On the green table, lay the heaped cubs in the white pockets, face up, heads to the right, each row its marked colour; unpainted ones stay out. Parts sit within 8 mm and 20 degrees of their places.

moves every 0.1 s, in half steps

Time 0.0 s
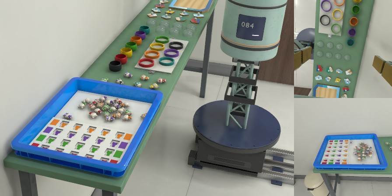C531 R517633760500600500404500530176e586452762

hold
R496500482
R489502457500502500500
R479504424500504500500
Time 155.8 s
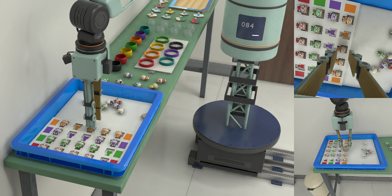C531 R462699548500600500524500597037e535587639

R509478563500452500500
R511488575502440500500
R512494585502432500500
R512506589502430500500
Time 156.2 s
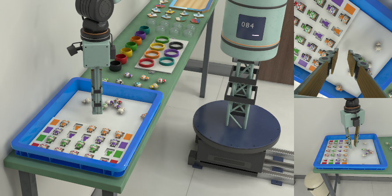C531 R463695562499600499487501599031e535561646

R513512591504432498500
R509518573504446498500
R506522550504464498500
R505516526504482500500
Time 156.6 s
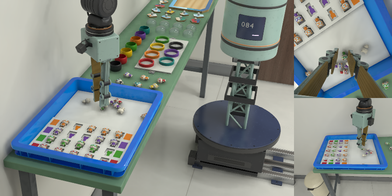C531 R465698579500600498444501583031e533549652

hold
hold
hold
R500514500502502498500
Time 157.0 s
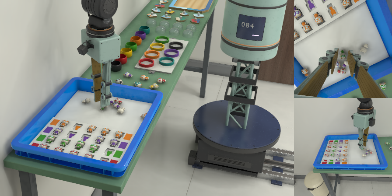C531 R466699580500600500442500581031e533549652

R498526502
R498530502
R500522502
R500510500
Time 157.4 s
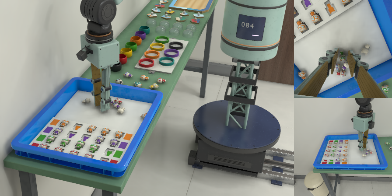C531 R466704581501600500443500582031e532553651

R500506500500500500482
R500500500
hold
hold
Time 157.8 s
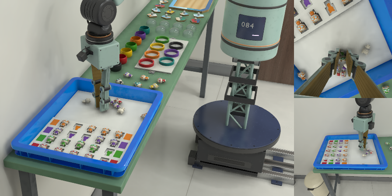C531 R466705581501600500443500582019e532554651

hold
hold
R500496500500502500493
R500480500500500500504
R501460494
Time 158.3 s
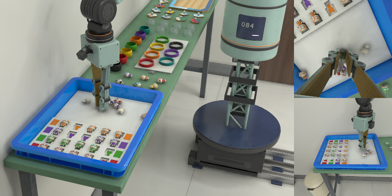C531 R466704581500600500443500582019e532553652

R506448463498494502500
R510452426494488503500
R516472397493482507500
R517486383489478509500
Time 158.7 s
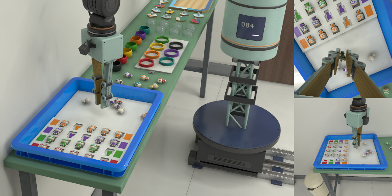C531 R468694565498600497435501576019e537552648

R518496375487476512500
R517500373485476512500
R517508373483474512500
R518512375483474512500
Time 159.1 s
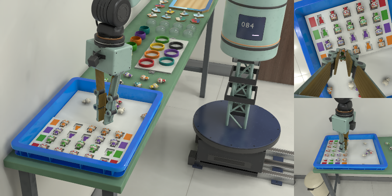C531 R472694540493599489423502564019e543564638

R516518379485478512500
R515524389487482512500
R512526414489486509500
R507524441491490507500
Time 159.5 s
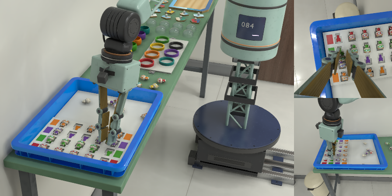C531 R475698520489598483416500554019e547582630

R502514470
R501508488
hold
hold
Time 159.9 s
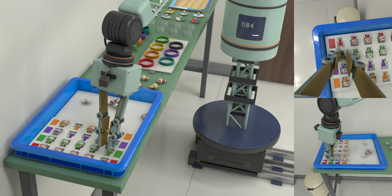C531 R475699517488597480415500553019e548585629

hold
hold
R494510501500494502500
R490520503500490502500
R492526503
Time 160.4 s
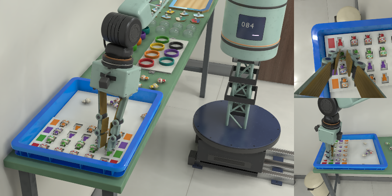C531 R474701518488597480413499550019e548586629

R496518500
R500506498
R500502498500500500517
hold
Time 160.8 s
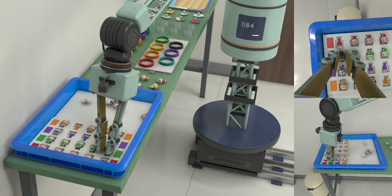C531 R474703518488597479413500549020e547588629

hold
hold
R500498500
R500482502
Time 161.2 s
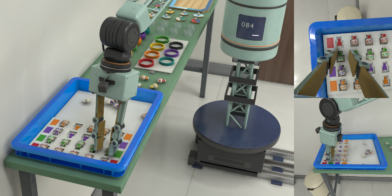C531 R474703518488597479413500549036e547589629

R499464508500502500500
R496456537502512496500
R494466569503522490495
R491478598504532485500
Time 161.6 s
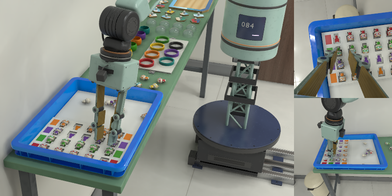C531 R473697525489597481417502556034e546575632

R489482610506540481500
R489490614510546479500
R487496616512550479500
R489500614514552478500
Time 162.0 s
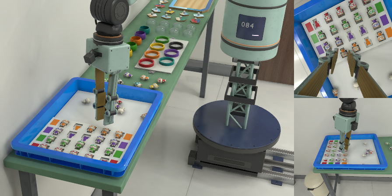C531 R471694547496599486439508579031e540558642

R489502614516552480500
R489508614516550480500
R489512616516548482500
R489516612516544486500
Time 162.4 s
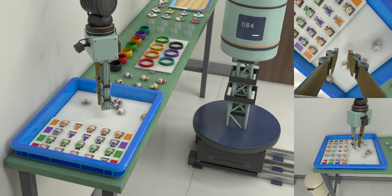C531 R468695571504600494472507596031e534551651

R490520604517538488500
R493524581513528490500
R495522557509518493500
R497514529
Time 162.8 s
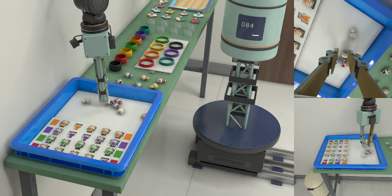C531 R467699588510600499493502600031e529549657

R499506510
hold
R500502498502500500500
hold
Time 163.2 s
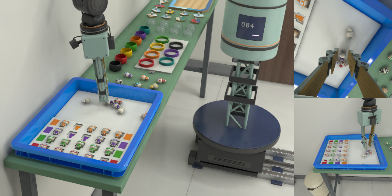C531 R467700589510599500494500600031e528550657

R500504500
R502514502
R504526500
R504530500
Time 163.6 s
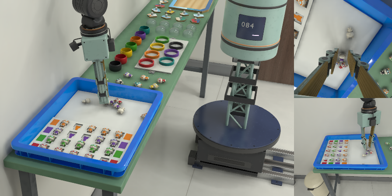C531 R467702589511599501494500600031e528552657

R502522500
R500510500
R500504500500502500487
hold
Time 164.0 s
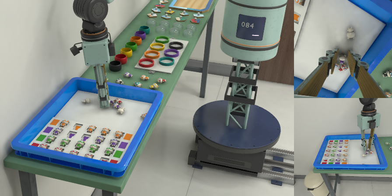C531 R467706589511599501494500600031e527554656

hold
hold
R500498500
R500478500
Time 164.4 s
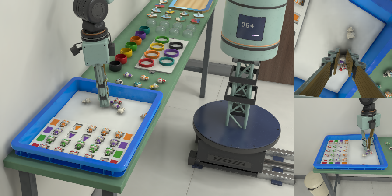C531 R467706589511599501495500600021e527554656

R497458494498496502500
R484446468489480507500
R468452437479462511500
R460470420472448515500
